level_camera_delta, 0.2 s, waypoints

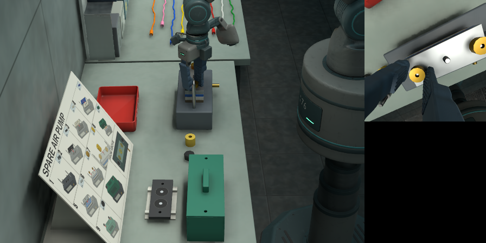R 21 1015 1540, 0 100 0, 70 0 71, 29. Camera 1146, -1 60 80, 100 2 0

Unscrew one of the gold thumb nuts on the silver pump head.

R503499495500561500500
